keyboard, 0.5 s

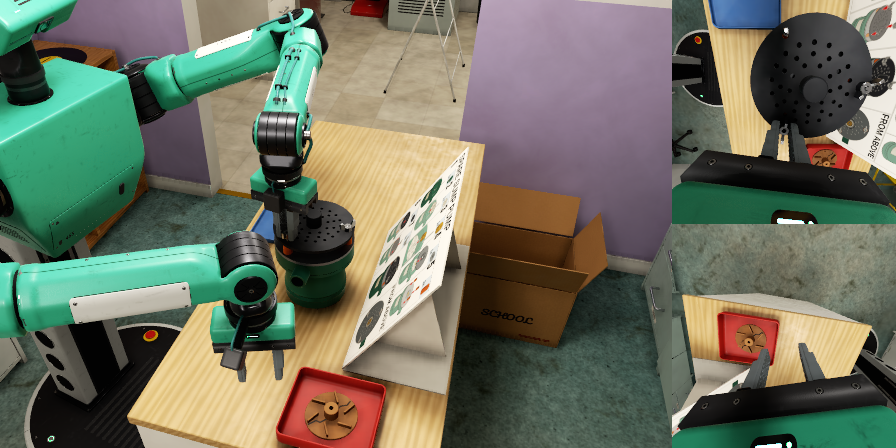R -108 694 516, 1 100 0, -100 1 -7, 42. L -88 675 817, 0 100 1, 90 0 -43, 14. Base. Camera 873, 0 63 78, 100 -1 0

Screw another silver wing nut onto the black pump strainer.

L> a1 f3 e38 x13
